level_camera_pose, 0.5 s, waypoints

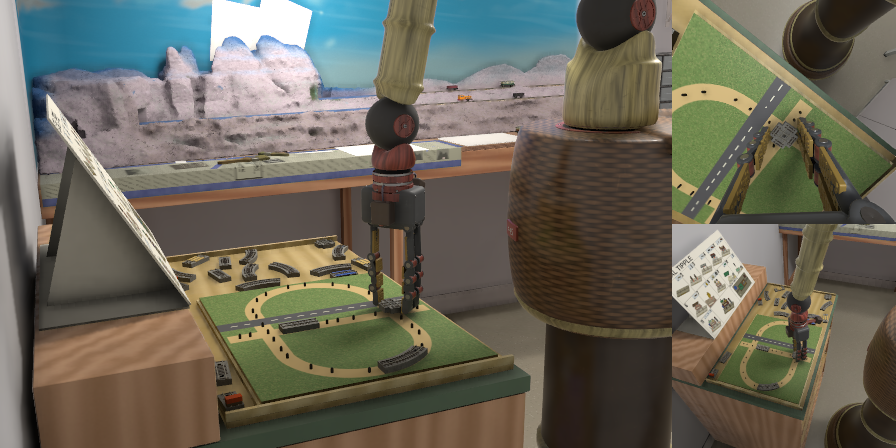R 83 418 1140, 0 100 0, 87 -1 -50, 44. Base. Camera 468, -1 25 97, 100 3 0
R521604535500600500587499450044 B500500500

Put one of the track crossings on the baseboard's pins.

R521606535500600500587500450034
